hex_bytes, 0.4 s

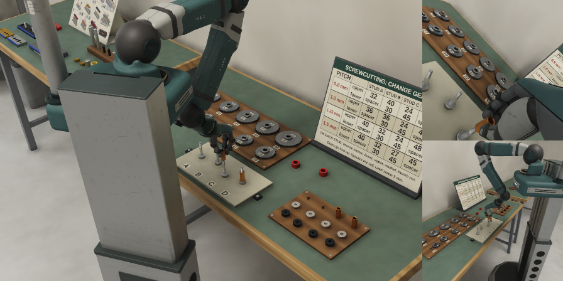R -63 1070 1506, 2 100 2, 71 -2 70, 7, tips 15 35 124, 24 58 125, 6 57 125. Base. Camera 1173, -5 56 83, 100 9 0

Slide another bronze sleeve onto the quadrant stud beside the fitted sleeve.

7FD806856800800800FFF7FA7EC80680680D80680180D807800800800
